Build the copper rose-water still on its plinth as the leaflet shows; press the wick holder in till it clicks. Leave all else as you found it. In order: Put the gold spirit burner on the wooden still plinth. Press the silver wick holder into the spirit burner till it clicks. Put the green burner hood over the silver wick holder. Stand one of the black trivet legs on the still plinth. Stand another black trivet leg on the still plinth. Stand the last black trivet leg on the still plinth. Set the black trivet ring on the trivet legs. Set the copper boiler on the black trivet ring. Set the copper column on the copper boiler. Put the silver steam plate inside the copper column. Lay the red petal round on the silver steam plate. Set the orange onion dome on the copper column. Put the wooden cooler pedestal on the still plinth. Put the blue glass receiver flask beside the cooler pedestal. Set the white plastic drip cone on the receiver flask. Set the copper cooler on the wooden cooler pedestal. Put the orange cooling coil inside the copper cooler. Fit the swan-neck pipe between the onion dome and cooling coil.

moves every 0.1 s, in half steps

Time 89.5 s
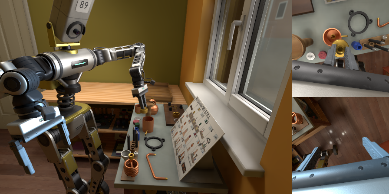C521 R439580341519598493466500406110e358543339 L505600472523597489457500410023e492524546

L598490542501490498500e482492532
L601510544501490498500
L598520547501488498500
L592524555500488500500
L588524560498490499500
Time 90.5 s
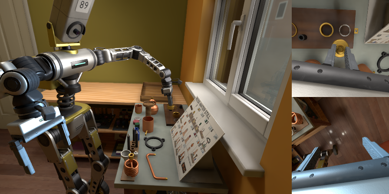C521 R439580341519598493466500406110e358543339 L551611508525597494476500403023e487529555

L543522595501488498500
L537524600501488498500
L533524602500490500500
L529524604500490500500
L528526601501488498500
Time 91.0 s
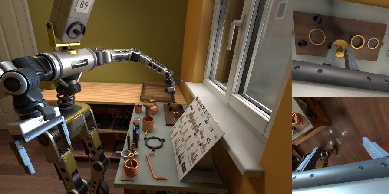C521 R439580341519598493466500406110e358543339 L560617536525597496487500401023e484534560

L526530597501488498500
L524534587500490500500e510524488
L516538562500494500500e511522483
L509536536501496498500
L504522514
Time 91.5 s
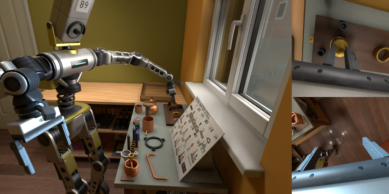C521 R439580341519598493466500406110e358543339 L564627554526597498494500400023e485541557

L502508504
hold
hold
L500502497
L500506497
L498510499
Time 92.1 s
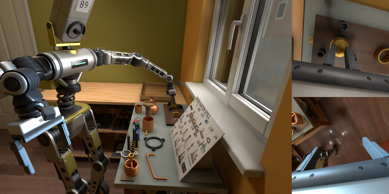C521 R439580341519598493466500406110e358543339 L564628554526597498494500400023e486542556

L500512500
L500514500
L500514500
hold
L500502500
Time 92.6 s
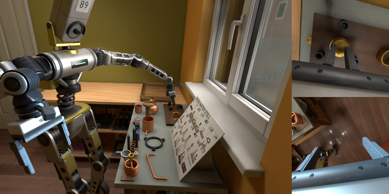C521 R439580341519598493466500406110e358543339 L564631554526597498494500400023e486544555

hold
hold
L500500500500500500521
hold
hold
L500500500
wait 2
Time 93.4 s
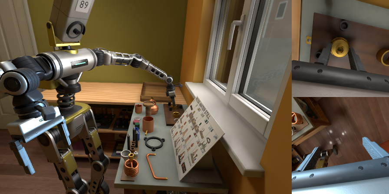C521 R439580341519598493466500406110e358543339 L564631554526597498494500400044e486544555

L500468497
L496434489
L488422467499500502500
L480428442500502503492
Re500502500 L475446420500502503500e491462511
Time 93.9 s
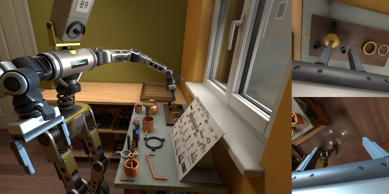C521 R439580341519598493466500406110e358543339 L561615544525597498493500400036e483536561

L470464408e500470500
L468480401500500503500e508480491
L467492398500502503500e514490483
L467498398e520492475
L466500400500502503500e523488469
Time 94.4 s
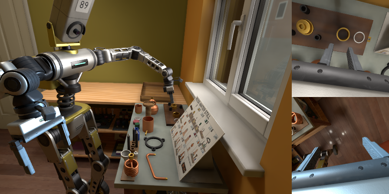C521 R439581341518598493466500406110e358543339 L553611517524597498492500400036e485530558

L465500398
L463502400
L460502400497500503500
L459500399499502504500
L456500402e529490443
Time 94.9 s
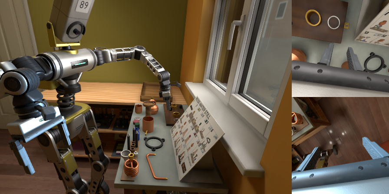C521 R439580341519598493466500406110e358543339 L542611489521598498490500400036e493529546

L455500403e527486439
L454500405499500502500
L450500407500502503500
L447500407500502503500
L444500407
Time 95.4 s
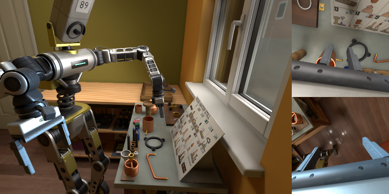C521 R439580341518598493466500406110e359543339 L529611463520598498490500401036e499528529

L443500409499502502500e513498428
L442500410e509496420
L440500412500502503500e505502421
L439500414e501508420
L438502415e496510419
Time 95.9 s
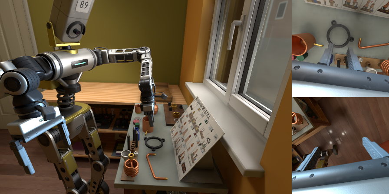C521 R439580341518598493466500406110e358543339 L513611438518598498488500401036e502528508

L436506414499500502500e491510420
L438516415500502503500e485518415
L441526418500502503500e479524413
L448546428
L457566442499502502500
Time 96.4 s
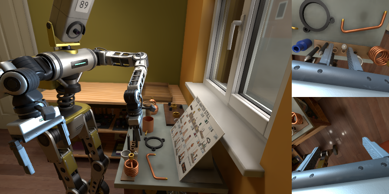C521 R439580341519598493466500406110e358543339 L497619417516599499487501401036e497534485

L472572464
L488564483
L498538496
hold
hold
hold
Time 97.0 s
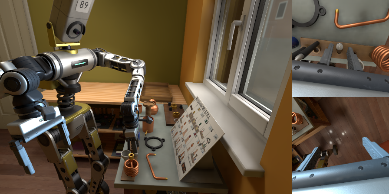C521 R439580341519598493466500406110e358543339 L495630413516599498487500401036e494544478

hold
hold
L500518500
L502534501
L500536500502500501500e492518494
L500528500e494512495
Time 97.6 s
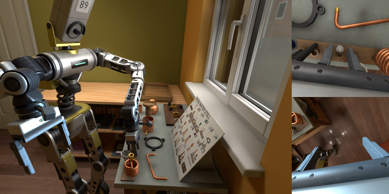C521 R439580341518598493466500406110e358543339 L495636413516599498487500401036e493547477

L498516499e495508496
L500506500
hold
L500500500500500500464
hold
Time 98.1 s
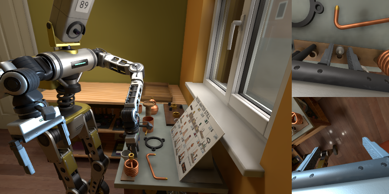C521 R439580341519598493466500406110e358543339 L495638413515599498487500401022e492548477

hold
hold
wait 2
L502474501
L505446504
L519428518500496500500
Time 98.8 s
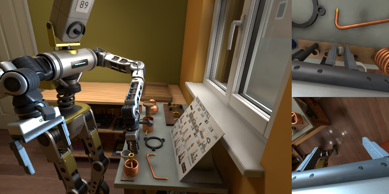C521 R439580341519598493466500406110e358543339 L495632414516599498487500401020e493544478

L536424535500494500500e527448546
Re500498500 L555438553500494500500e529450560
L567458566502494501500e525462567
L575476572502494501500
L578490575500494500500
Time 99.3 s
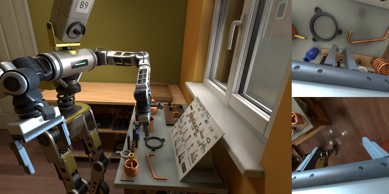C521 R439580341519598493466500406110e358543339 L510618428515599499492500400020e500534495

L578496575500494500500
L578500575500494500500e507496560
L577502576500494500500e504496558
L576500578501494498500e501500558
L572500580501494498500e500502554
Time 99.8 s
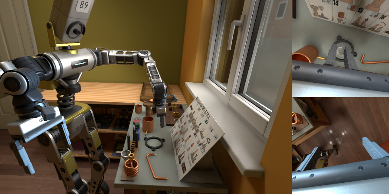C521 R439580341519598493466500406110e358543339 L531617450515599500498500400020e502533512

L569500583500494500500e498502553
L564500589500494500500e495502556
L559500592500494500500e494502555
L553500593500492500500e492502550
L549500595501492498500e492500548
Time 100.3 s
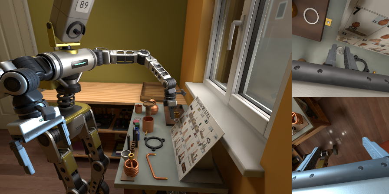C521 R439580341519598493466500406110e358543339 L548617474515599501504500400020e500534527

L542500600501494498500
L538500601500494500500
L533500605502494501500
L529500604502494501500
L523500604500494500500e480500546
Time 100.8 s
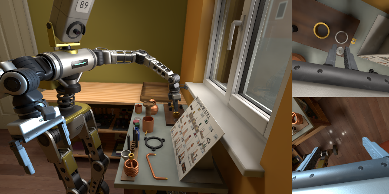C521 R439580341519598493466500406110e358543339 L558617503515599502510501401020e496535541

L518500608500494500500e479498545
L518498608500494500500e480504540
L516500606500494500500e482508534
L513502607500494500500e483508530
L513504607501494498500e489510522
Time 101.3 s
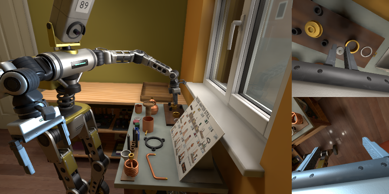C521 R439580341519598493466500406110e358543339 L562617532515599502516500401020e490536551

L514510602501494498500
L513516594500494500500
L509524567
L505530538503498500500
L503520515
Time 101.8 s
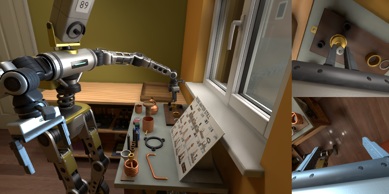C521 R439580341519598493466500406110e358543339 L564623553515599504520501402020e489542552

L502506504
hold
hold
L500504500497500500500
L501508498
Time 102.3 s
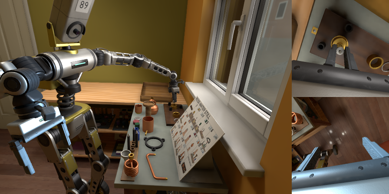C521 R439580341519598493466500406110e358543339 L565624554515599503520500402020e489543551

L501514498
L501516498
L500518500
L500520500
L499526502
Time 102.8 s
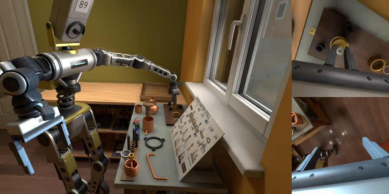C521 R438580341519598493466500406110e358543339 L565627554515599503520500402020e490545549

L500532500
L500536500
L500542500
hold
L498540499
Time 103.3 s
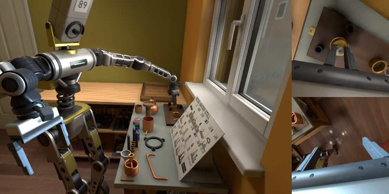C521 R438581341519598494466500406110e358543339 L565629554515599503520500402020e491548547

hold
hold
L498516499
L498504499500502503516
L498502499
L500500500
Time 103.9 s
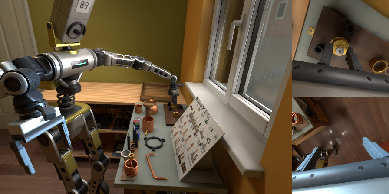C521 R439580341518598493466500406110e358543339 L565629554514599503520500402036e490547548

hold
hold
hold
L494472492501502498500
L483444483501508498500e477446546
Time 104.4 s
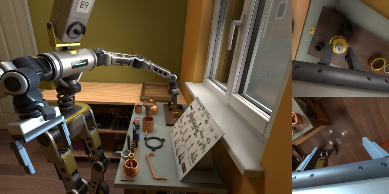C521 R439580341518598493466500406110e358543339 L564625553515599503518500402036e489545550

L464436465500516497500
L445446447498524499516
L436456437500528500500
L432458431500530500500
L430460427500530497500
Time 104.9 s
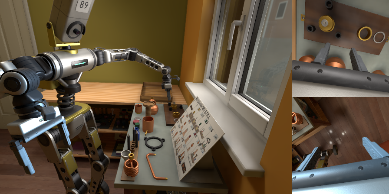C521 R439580341518598493466500406110e358543339 L548611537517598499494500400052e478534565

L430462427500530497500
L429464429498530499500
L429464429498530499500
Re500502500 L428464427498530499500e484490513
L428466427498528499500
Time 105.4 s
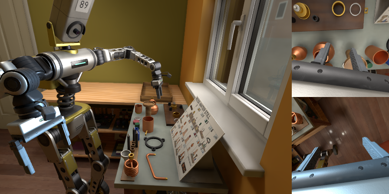C521 R439580341518598493466500406110e358543339 L529601517519598494467501406052e470532572

L429464429498528499500
L429464429497530500500
L429464429499530502500
L428468427500530500500
L428482427498530499500
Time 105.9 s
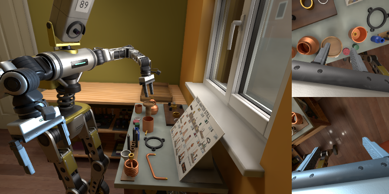C521 R439580341518598493466500406110e358543339 L510592497518598488442501419052e471530571

L428502427498530499500e532486474
L435532434498530499500e537492471
L445562444496528499500e536508465
L458584460497528500500
L470596473498530499500
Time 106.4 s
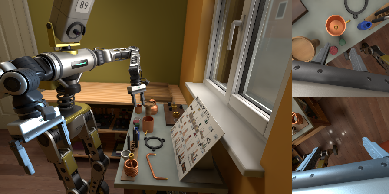C521 R439580341519598493466500406110e359544339 L495606482515597482422500437052e481531562

L481600482497530497500
L489600488496528499500
L494588495497522500500e516528477
L497572497498516499500
L498542499
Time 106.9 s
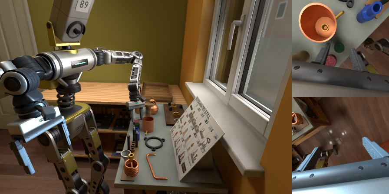C521 R439580341519598493466500406110e358543339 L492630480512597477411500455052e487540555

L500514500500502500500
hold
hold
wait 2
L502514501
L502530501
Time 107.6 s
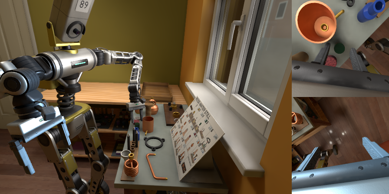C521 R439580341519598493466500406110e358543339 L493631480512597477410500455052e487541555

L502536501
L502534501
L500528500
L497522500
hold
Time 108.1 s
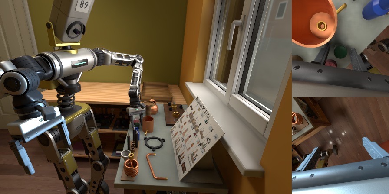C521 R439580341519598493466500406110e358543339 L493639480512597477410500455052e488546552

L500504500
hold
L500500500500500500460
L500498500500500500460
L502498501500500500460
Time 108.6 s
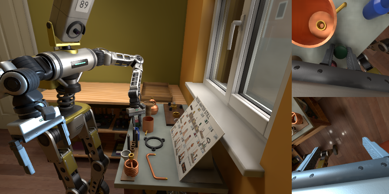C521 R439580341519598493466500406110e358543339 L493640480512597477410500455031e488546552

L502500501500500500490
L500500500500500500490
L498500499500500500490
hold
L500500500
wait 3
L502472501500498500500
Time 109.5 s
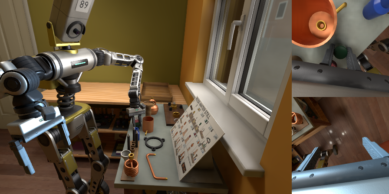C521 R439580341519598493466500406110e358543339 L493639480512597477411500455031e488546552

L502442501500494500500
L500418503500490500500
L502402504500486500500e484452529
L505394507500484500500
L507392511502484501500
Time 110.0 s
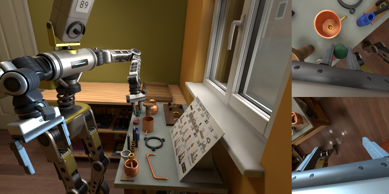C521 R439580341519598493466500406110e358543339 L494614482515596478416500445031e483535560

L510392516502484501500
L515394523500482500500
L522400533500482500500
L529410547500484500500
L542434566500484500500
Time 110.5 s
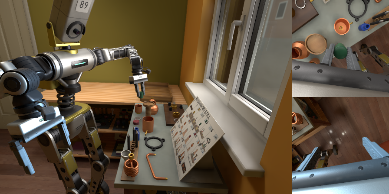C521 R439580341519598493466500406110e358543339 L499587491518596480426500433031e472529570

L552464582502484501500
L557498588502484501500
L558524590500484500500
L561538586500484500500
L565540582501482498500
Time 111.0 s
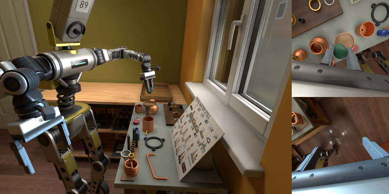C521 R439580341519598493466500406110e358543339 L515590515519597483437499422031e458534579

L570538578501482498500
L573538575501484498500
L576538571500484500500
L580538566500484500500
L584538561501484498500
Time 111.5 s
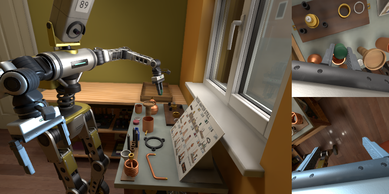C521 R439580341519598493466500406110e358543339 L536601535522597487450499413031e461534578

Re498500499 L587538558501482498500e551490469
L588540554501482498500
L592536552501484498500
L584544549500484500500
L577546542501486498500
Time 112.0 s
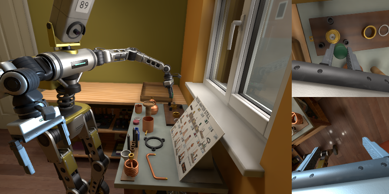C521 R439580341519598493466500406110e358543339 L559612550524597490464499407031e477534566

L554548529501490498500
L530544514500494500500
L513526506500496500500
hold
hold
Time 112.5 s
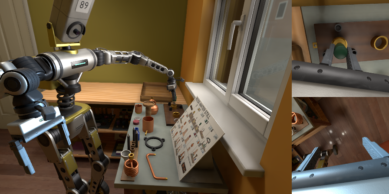C521 R439580341519598493466500406110e358543339 L565619554524597492469500405031e484539558

hold
L500504497
L500508497498500499500
L500512497
L500516500
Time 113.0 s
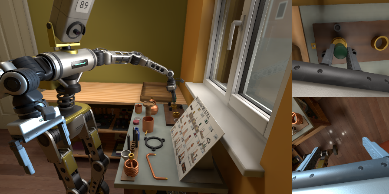C521 R439580341519598493466500406110e358543339 L565621553525597491469499405031e484540558

L500520500
L500524500
L500524500
L500524500
L500520500
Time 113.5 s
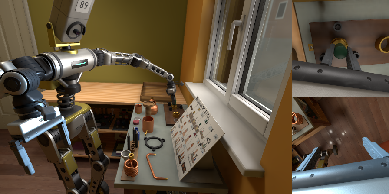C521 R439580341519598493466500406110e358543339 L565628553525597491469500405031e486543556

L500518500
hold
hold
hold
L500502500500500500521
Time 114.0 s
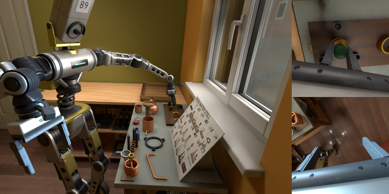C521 R439580341519598493466500406110e358543339 L565629553525597491469500405035e486545555

hold
hold
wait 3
L500468500e494474511
L498434496
L488414483500506497500
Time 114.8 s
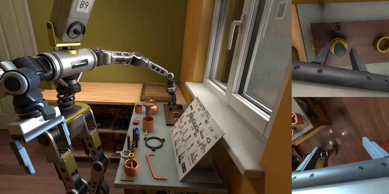C521 R439580341519598493466500406110e358543339 L565622553525596491469500405052e485540558

L474416466500510497476
L462430445500510497500
L453452428498510499500
L447472417497512497500
L443484412497512497500e479490516
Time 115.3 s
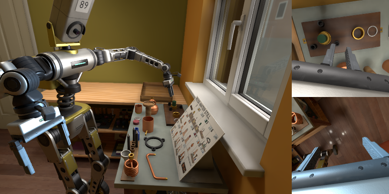C521 R439580341518598493466500406110e358543339 L554606537527596488459500409028e475532568

L442492410497512497500e487490510
L442498410498512499500
L442500410498512499500
L442500410497512497500
L440500412497510497500
